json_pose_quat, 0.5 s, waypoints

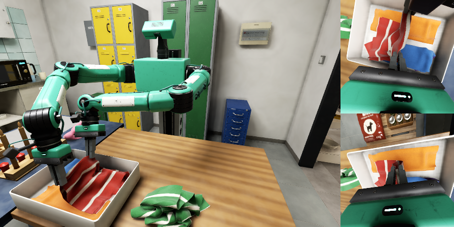R 789 -122 111, 15 18 -97, 2 -98 -18, 10. L 655 -116 120, 42 17 -89, 6 -99 -16, 4. Base. Camera 1081 338 516, -89 -25 -38, -27 96 0
{"right": {"position": [0.789, -0.122, 0.111], "rotation": [0.089, -0.993, -0.004, -0.074], "gripper": 0.010}, "left": {"position": [0.655, -0.116, 0.120], "rotation": [0.083, -0.972, -0.013, -0.219], "gripper": 0.004}, "base": [0.000, 0.000, 0.000]}

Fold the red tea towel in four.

{"right": {"position": [0.790, -0.070, 0.154], "rotation": [0.086, -0.993, -0.004, -0.076], "gripper": 0.005}, "left": {"position": [0.656, -0.065, 0.160], "rotation": [0.081, -0.973, -0.014, -0.218]}}
